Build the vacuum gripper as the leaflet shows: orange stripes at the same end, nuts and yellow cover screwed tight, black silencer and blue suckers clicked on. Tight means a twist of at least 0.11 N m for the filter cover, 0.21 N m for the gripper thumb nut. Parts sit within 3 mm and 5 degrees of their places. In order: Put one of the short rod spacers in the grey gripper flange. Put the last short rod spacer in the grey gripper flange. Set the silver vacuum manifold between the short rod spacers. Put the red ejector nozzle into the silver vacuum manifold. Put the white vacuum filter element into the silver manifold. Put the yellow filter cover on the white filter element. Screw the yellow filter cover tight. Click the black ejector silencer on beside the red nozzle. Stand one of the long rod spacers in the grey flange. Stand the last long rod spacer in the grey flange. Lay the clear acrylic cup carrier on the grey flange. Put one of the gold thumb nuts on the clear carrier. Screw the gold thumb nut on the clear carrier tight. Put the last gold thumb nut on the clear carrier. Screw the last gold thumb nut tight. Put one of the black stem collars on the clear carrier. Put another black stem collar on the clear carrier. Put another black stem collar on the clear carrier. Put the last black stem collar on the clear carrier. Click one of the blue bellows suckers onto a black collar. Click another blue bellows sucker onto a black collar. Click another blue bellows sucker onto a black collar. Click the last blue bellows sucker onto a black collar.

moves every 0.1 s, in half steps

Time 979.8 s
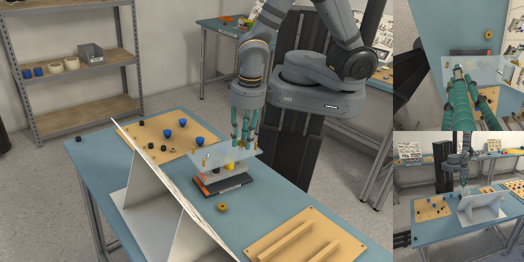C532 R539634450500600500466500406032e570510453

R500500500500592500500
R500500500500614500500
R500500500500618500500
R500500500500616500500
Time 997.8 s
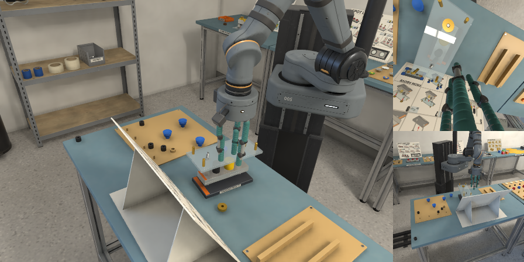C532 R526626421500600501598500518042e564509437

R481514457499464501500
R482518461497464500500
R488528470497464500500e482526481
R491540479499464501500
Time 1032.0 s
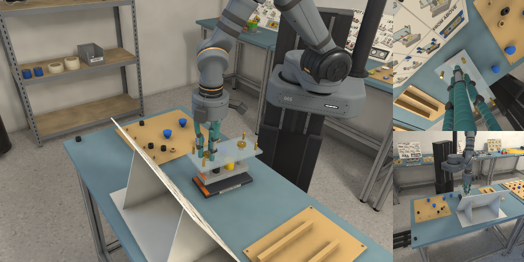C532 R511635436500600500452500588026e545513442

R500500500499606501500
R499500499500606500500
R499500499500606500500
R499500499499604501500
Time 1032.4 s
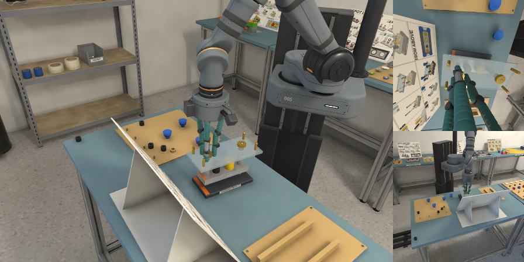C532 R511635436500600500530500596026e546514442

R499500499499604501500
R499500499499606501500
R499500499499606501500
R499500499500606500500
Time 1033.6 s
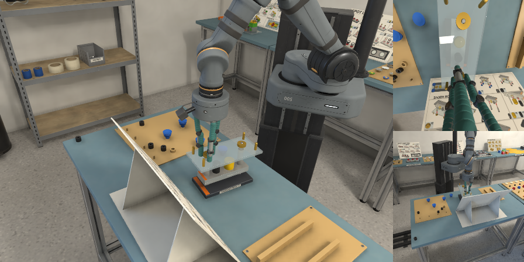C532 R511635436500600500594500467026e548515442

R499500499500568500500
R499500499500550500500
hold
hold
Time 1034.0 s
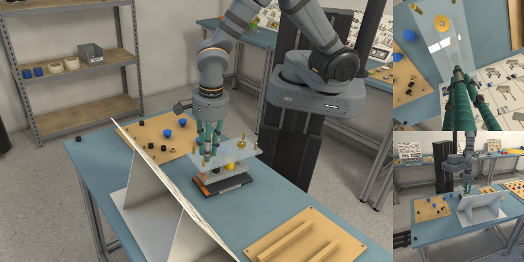C532 R511635436500600500581500441026e548516442

hold
R499500499500536500500
R499500499500566500500
R499500499500550500500
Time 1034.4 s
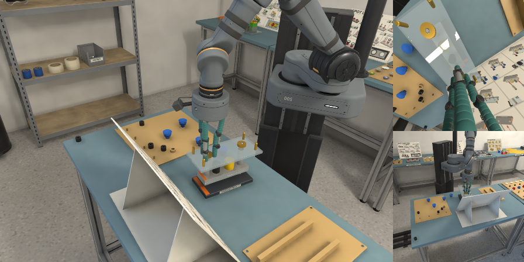C532 R511635436500600500560500420026e548516442

hold
hold
hold
R499500499500536500500
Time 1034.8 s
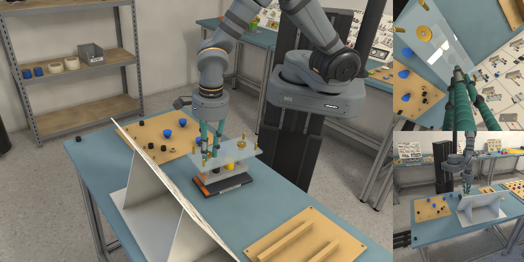C532 R511635436500600500554500416026e548516442

R499500499500566500500
R499500499500550500500
hold
hold
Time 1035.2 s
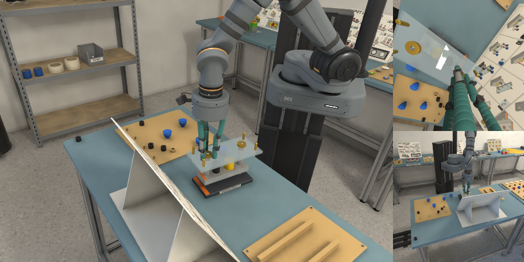C532 R511635436500600500528500404026e549516442

hold
R499500499499500501510
R499500499499500501506
hold
hold
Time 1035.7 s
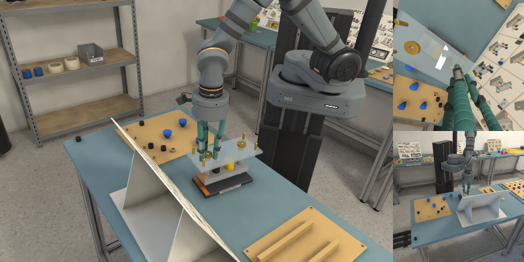C532 R511635436500600500528500404032e549516443

R501500501500474500500
R501500501500428500500e503504500
R500500500500398500500
R500500500500388500500
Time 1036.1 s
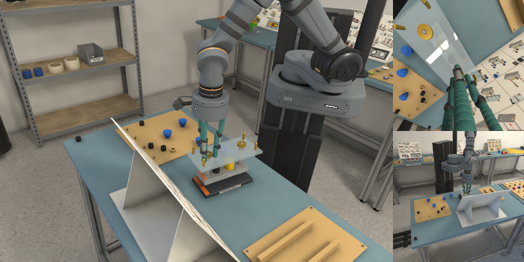C532 R511635436500600500559500420032e549516443

R500500500500386500500
R500500500500386500500
R500500500500412500487
R500500500500456500500
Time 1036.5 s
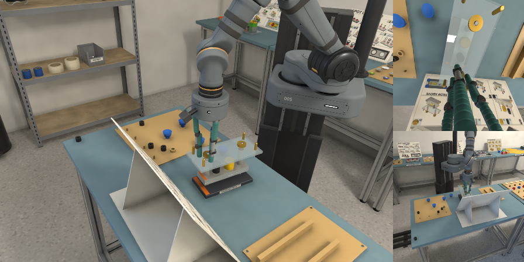C532 R511635436500600500600500496031e548515443

hold
hold
hold
hold
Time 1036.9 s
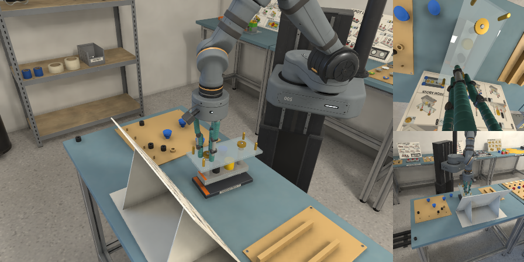C532 R511635436500600500600500501027e548515443

hold
hold
R499500499500524500500
R499500499500542500500
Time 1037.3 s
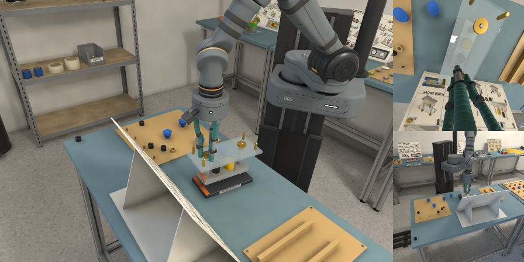C532 R511635436500600500600500495026e548516443

R499500499500532500500
hold
hold
R499500499500506500510
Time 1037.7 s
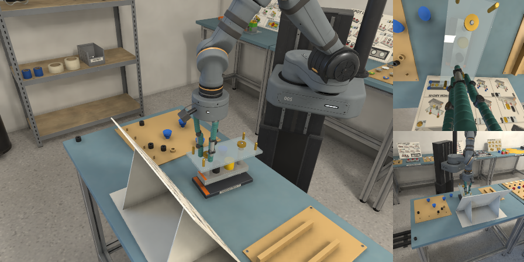C532 R511635436500600500599500483026e548516443

R499500499500506500506
hold
hold
R501498501
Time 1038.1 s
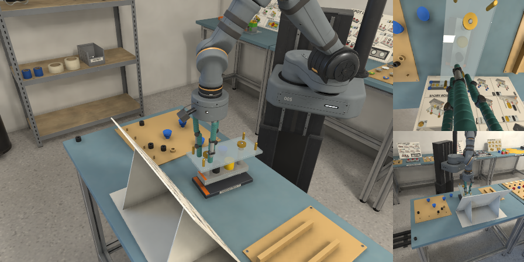C532 R511635436500600500598500481033e548516443

R501492501
R500482500
R500468500
R500458500
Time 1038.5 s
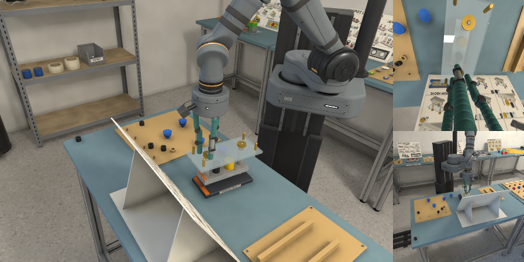C532 R511631436500600500598500481033e550513443

R501464501
R500478500
R500490500
hold
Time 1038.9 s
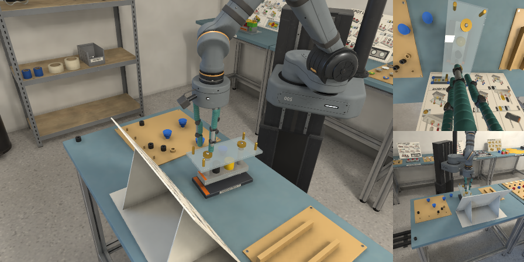C532 R511625436500600500598500481033e553511444

R500500500
hold
hold
R500500500 B497496498
B492488494
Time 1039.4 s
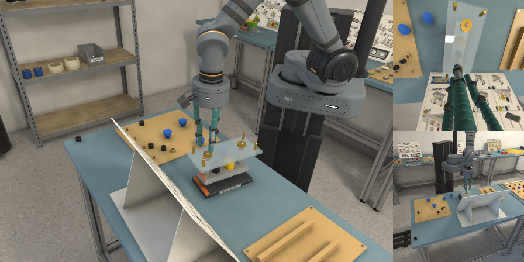C532 R511625437500600500598500480033e553511444

B486478490
B480469486
B476462483
B473455480
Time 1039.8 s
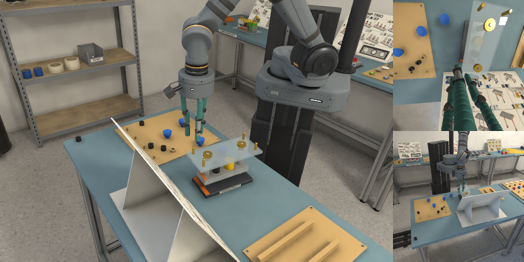C532 R499625453500600500597500476033e542511458

B471450477
B469446475
B468443474
B469440474
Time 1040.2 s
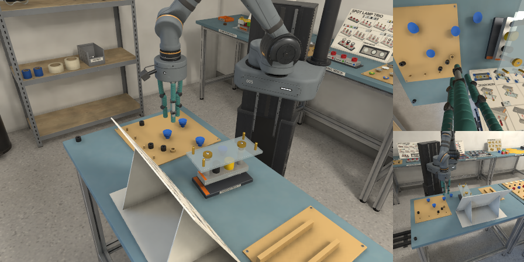C532 R479625481500600500595500469033e522511484

B471440474
B473443475
B476446477
B480451479
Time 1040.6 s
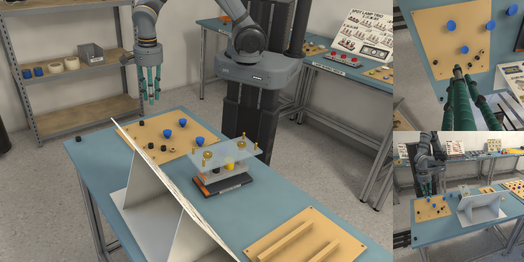C532 R459625512500600500593500462033e502511511

B483457482
B486465485
B490474489
B495483493
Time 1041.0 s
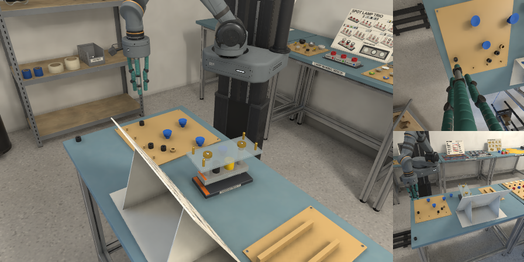C532 R447625531500600499591499458033e489511528

hold
hold
hold
hold
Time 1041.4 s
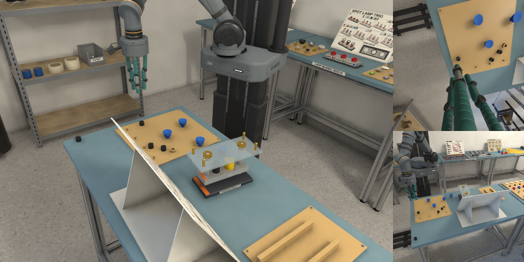C532 R446625532500600500590500457033e488511529

hold
hold
hold
hold
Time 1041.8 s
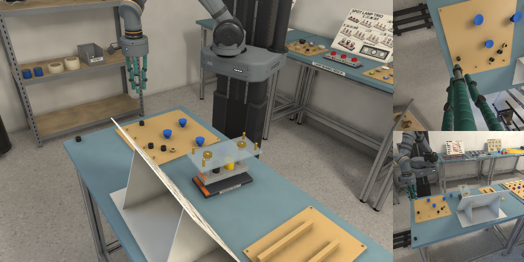C532 R445625532500600500590500457033e488511529

R500508500
R500520500500498500500
R502536496500490500500
R503550494500482500503
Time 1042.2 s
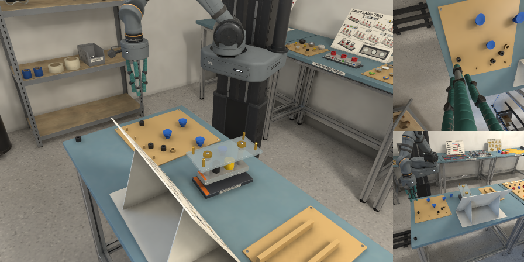C532 R446630532500600500592500460033e486513529

R503558494500474500500
R502562496500468500500
R502562496500468500500
R502562493500468503500
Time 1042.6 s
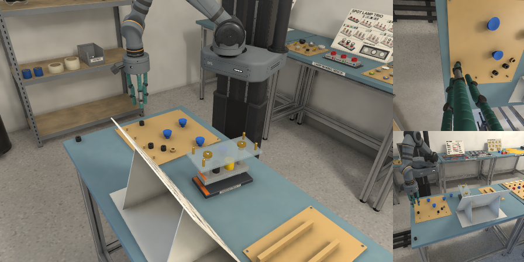C532 R446641531501600500598499478036e478520529

R500560494500470503500
R503554497500474500500
R500538500500486500500
R500524500
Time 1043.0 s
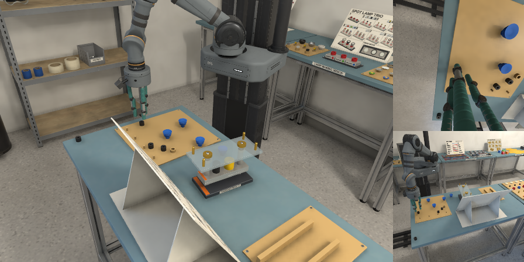C532 R446654530501600500600499499036e472528528

hold
R500502500
R500500500
hold
R500500500
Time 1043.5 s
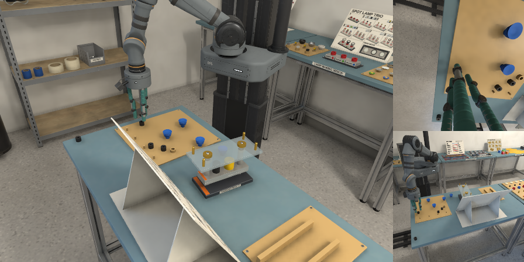C532 R446656530500600500600500499036e472529528

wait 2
R499506499
R499514499500498500500
R500526497
R500532497
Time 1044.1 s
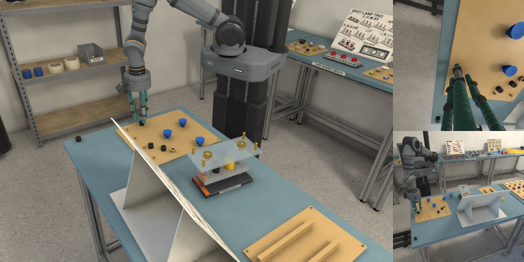C532 R446658530501600500600499500036e470531528

R499528499
R499518499
R500508500
hold
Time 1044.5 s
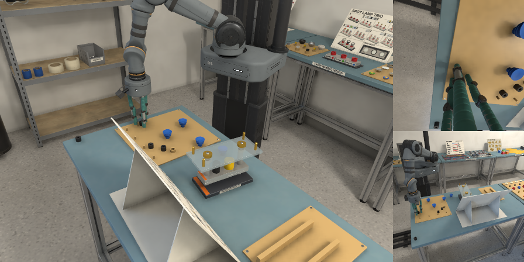C532 R446663529501600500600499500036e468535528

hold
R500500500499500501477
R500502500
hold
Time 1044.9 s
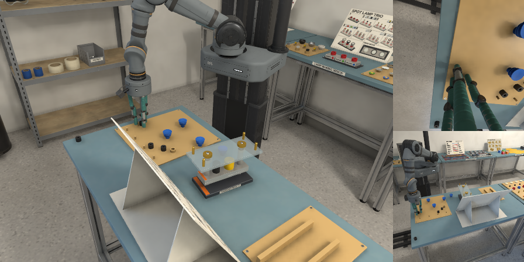C532 R446664529500600500600500500033e468535528

hold
hold
hold
hold
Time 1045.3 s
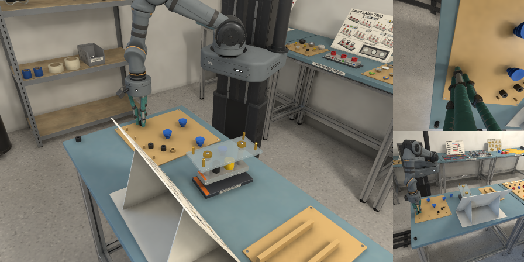C532 R446664529500600500600500500019e468535528

hold
hold
hold
R500490500
R501478499
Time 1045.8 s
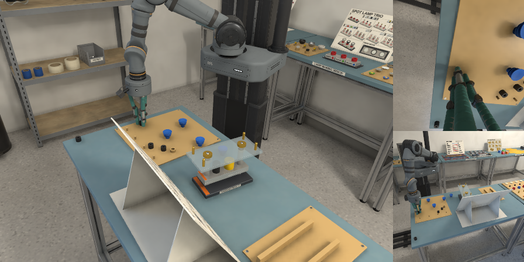C532 R446663529500600500600500500019e469534528

R509466495
R514460489
R523462481
R535466472
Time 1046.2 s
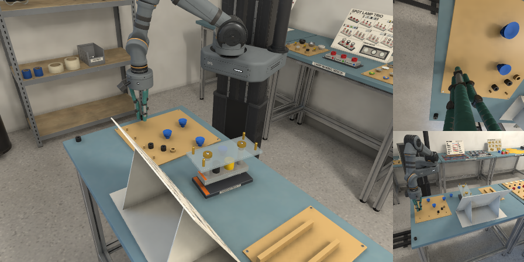C532 R449655527500600499600500500019e474527526

R546470464
R555472456501500499500
R566474448
R576474441501494499500
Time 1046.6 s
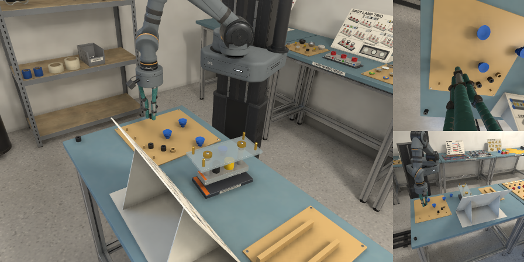C532 R461649517499600500600501500019e485521520

R579472438499482499500
R579472438499470499500
R576474438500464497500
R576474438501462499500
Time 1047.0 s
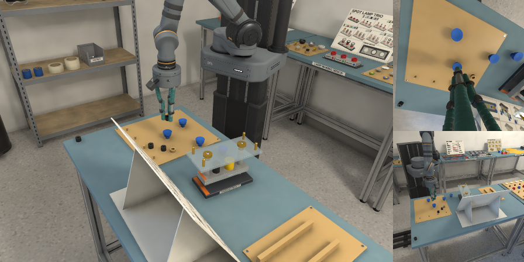C532 R478642504500600500598500520019e501515511

R578474437499462499500
R579474438499462499500
R578472439499464499500
R578474439499464499500
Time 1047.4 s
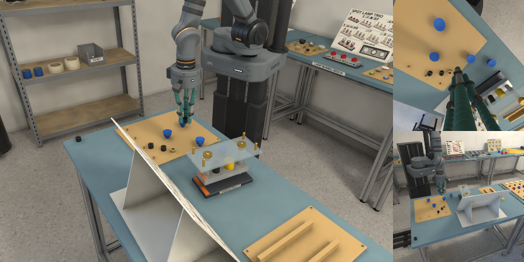C532 R495636490499600500589501546019e517510505

R578474439499462499500
R576472438499462499500
R578472437500464497500
R578474437500464497500
